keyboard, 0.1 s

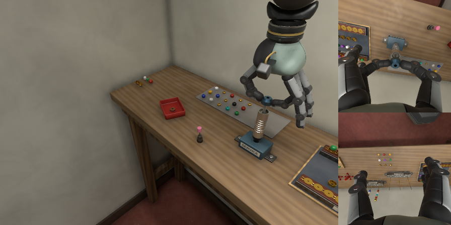R 422 187 -83, 0 100 0, -67 0 74, 126, tips 0 -75 145, 23 74 147, 0 74 147, -23 74 147. L 201 290 387, 1 100 -1, -72 1 69, 18, tips 0 20 129, 23 -78 145, 0 -15 131, -23 -78 145. Base. Camera 442, -5 61 79, 100 7 0

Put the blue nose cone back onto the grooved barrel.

L> f1 s1 x15
